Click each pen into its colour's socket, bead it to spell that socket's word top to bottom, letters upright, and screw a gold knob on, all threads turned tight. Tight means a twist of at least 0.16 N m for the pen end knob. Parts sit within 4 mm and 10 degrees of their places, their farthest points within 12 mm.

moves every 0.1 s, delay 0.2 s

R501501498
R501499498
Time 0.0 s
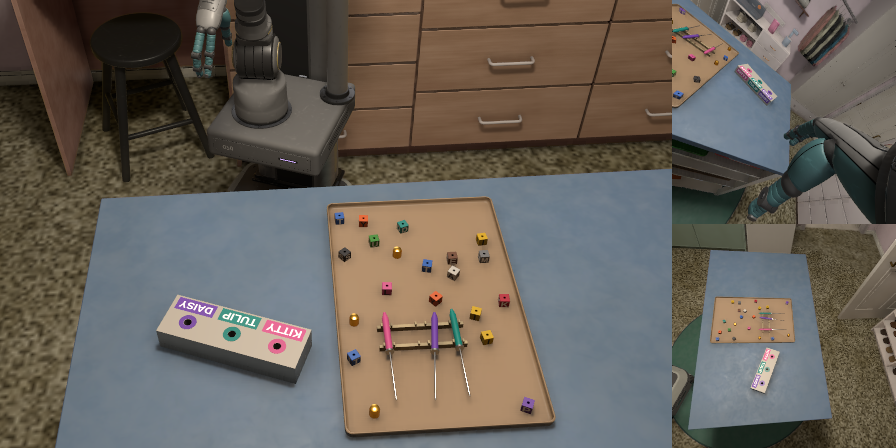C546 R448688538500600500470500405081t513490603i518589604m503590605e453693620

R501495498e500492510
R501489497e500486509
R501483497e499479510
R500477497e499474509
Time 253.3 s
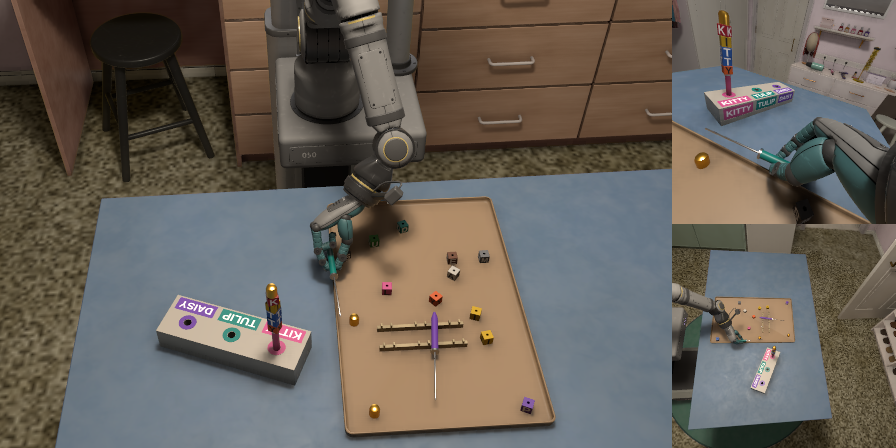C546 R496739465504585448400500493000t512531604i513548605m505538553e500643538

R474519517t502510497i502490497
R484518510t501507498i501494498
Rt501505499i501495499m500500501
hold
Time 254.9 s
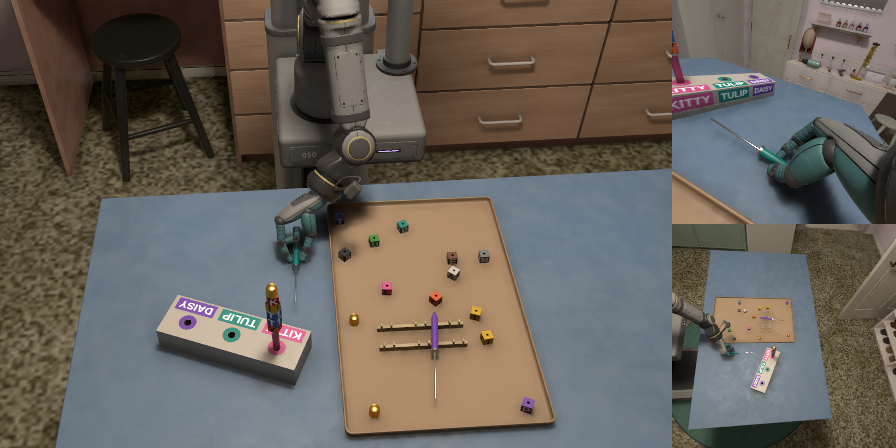C546 R483745473504585448400500493004t514529604i514551605m505538554e496641540

Rt498494500i499506500m500499505
Rt498496500m500499503
Rt498499500i499501500m500499504
Rt499505499i500497499
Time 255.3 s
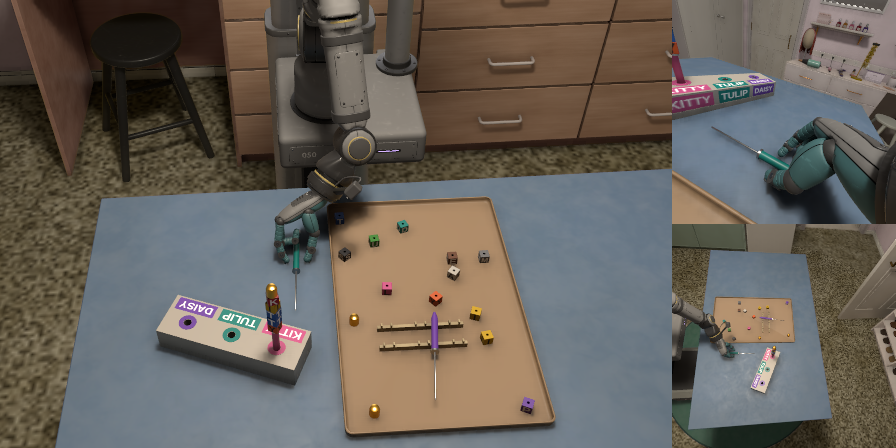C546 R483745473504585448400500493014t514521604i513558605m505537559e496641540

Rt500510498i501492498m500500499
Rt501514497i502488497m500500497
Ri501491498
Rm500500497
Rt500501500i500499500
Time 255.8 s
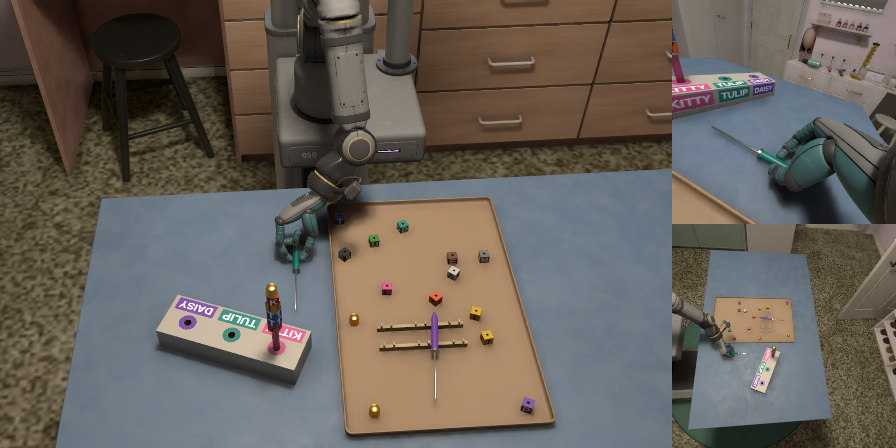C546 R483746473504585448400500493000t514530602i514550603m506536559e496641540

Rt499497501i499503501m500500497
Rt499498501
Ri500501501m500501499
Rt500498500m500500501
R499503499t500492501i500503501m500500504
Rt499491502m500500503
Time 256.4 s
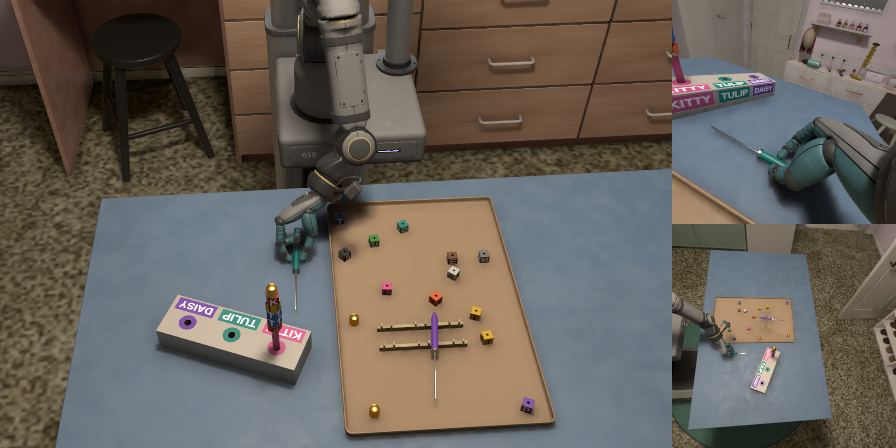C546 R483745473504585448400500493003t513529603i513553604m506537556e496641540

Rt499492502i499504501
Rt498493501m500500502
Ri499503500
hold
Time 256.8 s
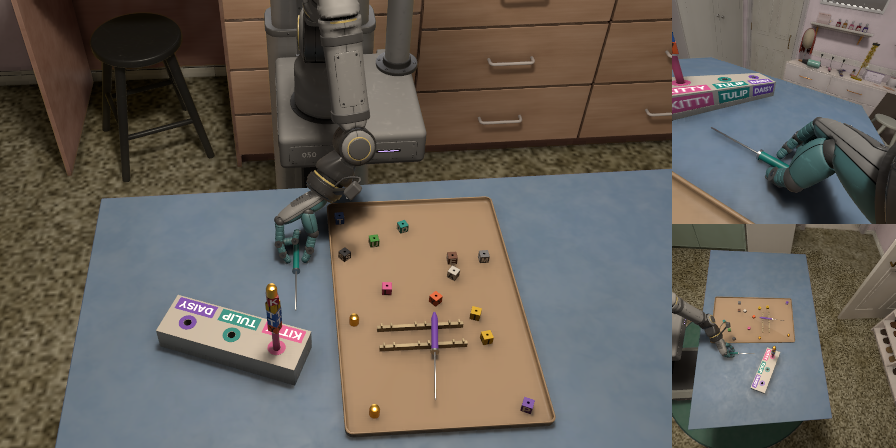C546 R483745473504585448400500493009t514524604i513555605m506537559e496641540

R500499499501500500500m500500502
R500491499503500500500
R500483497507501501500t498497500
R499479495512501501500t500502500i500499500
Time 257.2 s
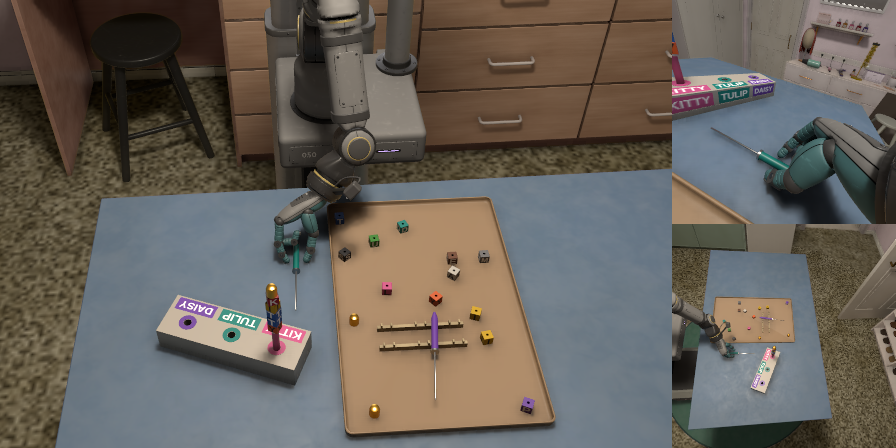C546 R483745473504585448400500493013t514521605i513556605m506536561e496641540

R499479492517501501500t500504500
R500483491521501501500
R500485490523501501500
R501487491524501501500
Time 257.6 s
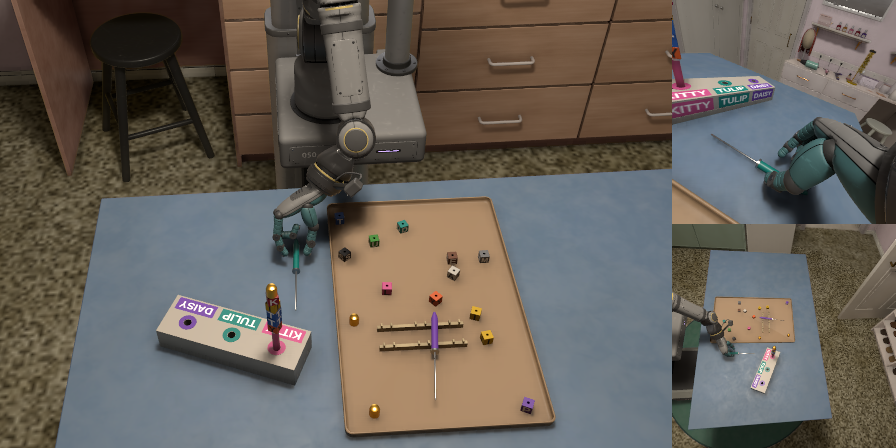C546 R483739472502590457400500494014t512520605i512557605m506536562e496639544

R501489491523501500500
R501493492522501500500
R500500493519501500500
R500508494515501500500
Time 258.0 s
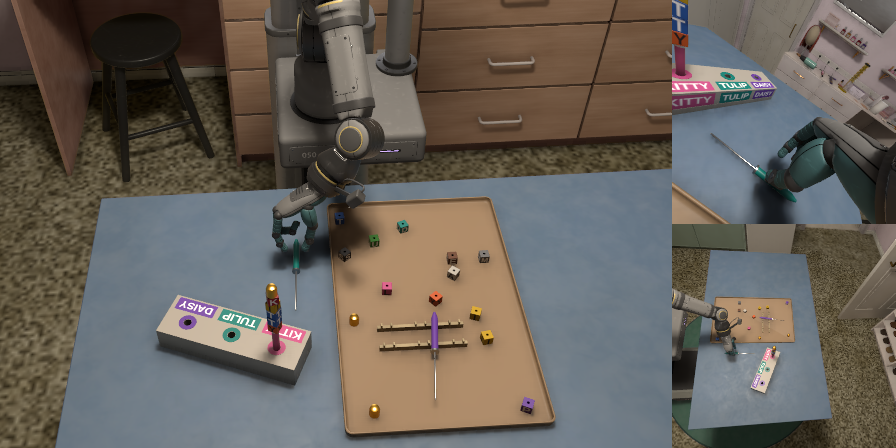C546 R483735470500598480400499495011t512522605i512556605m506536562e494641542

R499511496
R499510498505500500500
hold
hold
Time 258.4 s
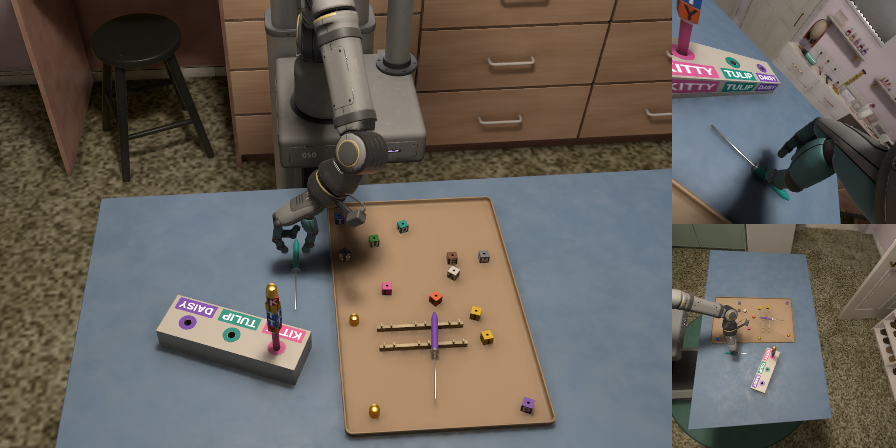C546 R483735469500600498400500496011t512522605i512556605m506536562e494644535

hold
hold
R500511500
R500520500
R500527501
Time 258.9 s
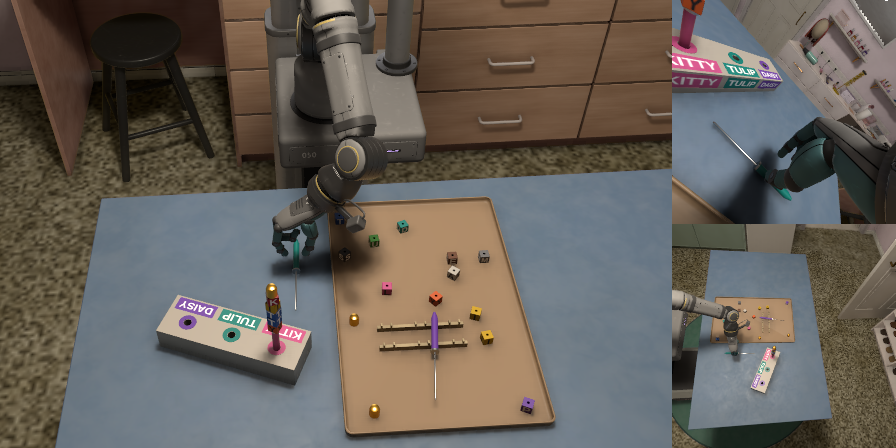C546 R483737469500600500400500496011t512522605i512556605m506536562e493645534

R500527500
R500520500
R500512500
hold
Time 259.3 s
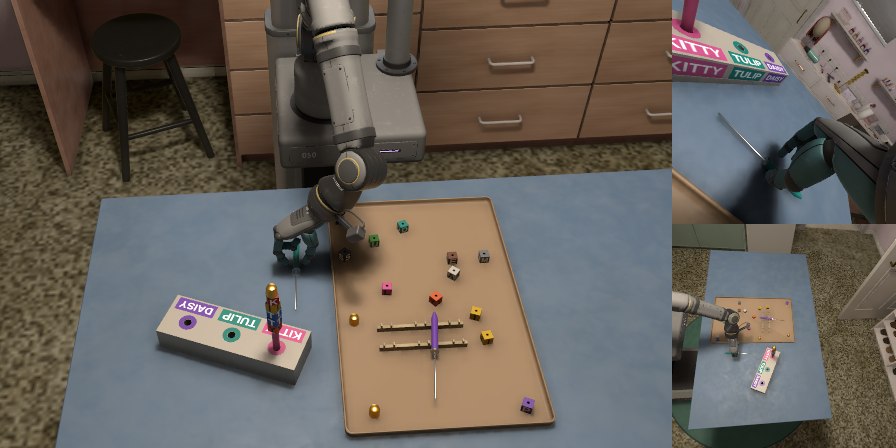C546 R483743469500600500400500496011t512522605i512556605m506536562e494648531

hold
Rt501500499
hold
Rt501505500i501496500
Rt500504500i500496500
Ri500496500
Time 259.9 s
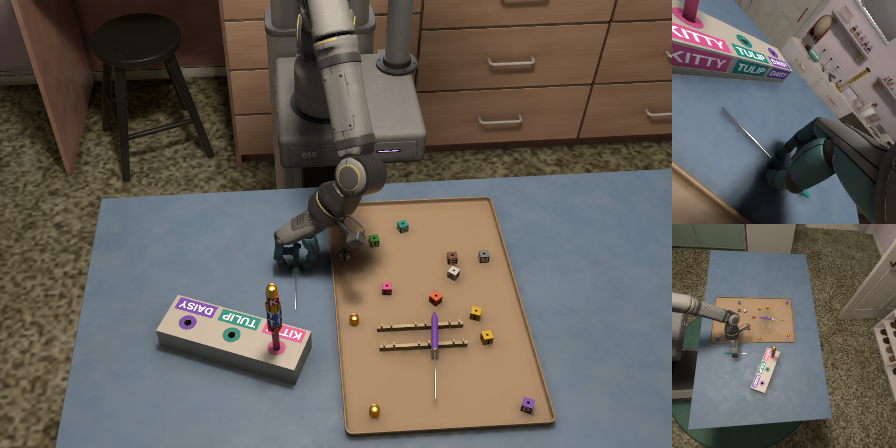C546 R483745469500600500400500496011t512523604i513556605m506536562e494649530

Rt500504500i500495500
Ri501495500
Rt500504500i501494500
Rt500504500i501492499
